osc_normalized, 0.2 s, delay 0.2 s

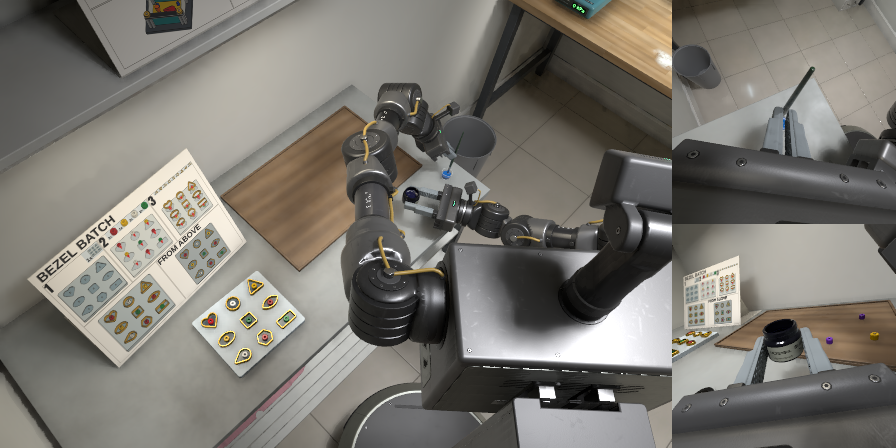R 540 137 88, 26 97 0, 97 -26 0, 42. L 683 29 100, 11 -63 -77, -99 -17 0, 5. Base. Camera -264 350 1267, 52 -2 -86, 4 -100 4

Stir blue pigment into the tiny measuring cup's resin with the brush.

[0.000, 0.000, 0.000, 0.000, 0.000, 0.000, 0.40, 0.026, -0.040, 0.000, 0.000, 0.000, 0.000, 1.00, 0.000, 0.000, 0.000]
